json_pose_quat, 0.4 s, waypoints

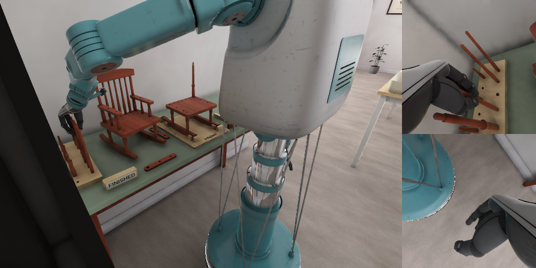R 36 -299 542, -66 -6 -75, 74 7 -67, 24, tips 15 19 124, 16 74 126, 6 43 74. L 552 499 861, 0 0 -100, -82 -58 0, 0, tips 15 -39 123, 24 -52 125, 7 -53 125. Base. Camera -310 647 1260, 63 -60 -49, -69 -73 0
{"right": {"position": [0.036, -0.299, 0.542], "rotation": [0.241, -0.631, -0.689, 0.263], "gripper": 0.024, "thumb": [0.015, 0.019, 0.124], "index": [0.016, 0.074, 0.126], "middle": [0.006, 0.043, 0.074]}, "left": {"position": [0.552, 0.499, 0.861], "rotation": [0.001, -0.888, 0.459, -0.002], "gripper": 0.000, "thumb": [0.015, -0.039, 0.123], "index": [0.024, -0.052, 0.125], "middle": [0.007, -0.053, 0.125]}, "base": [0.000, 0.000, 0.000]}

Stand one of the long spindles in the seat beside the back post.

{"right": {"position": [0.037, -0.299, 0.541], "gripper": 0.025, "index": [0.015, 0.075, 0.125], "middle": [0.006, 0.044, 0.074]}, "left": {"position": [0.551, 0.498, 0.898], "thumb": [0.016, -0.045, 0.122], "index": [0.023, -0.048, 0.124], "middle": [0.006, -0.049, 0.123]}}
